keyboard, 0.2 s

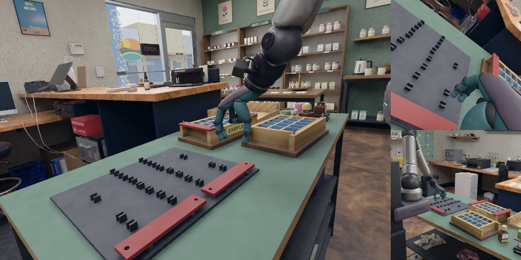R 86 166 530, 0 100 1, -68 0 74, 55, tips 15 12 124, 24 81 126, 7 82 125, -10 41 66, -21 39 60. Base. Camera 291, -2 26 97, 100 8 0

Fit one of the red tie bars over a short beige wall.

> a5 f32 s6 q2 x1
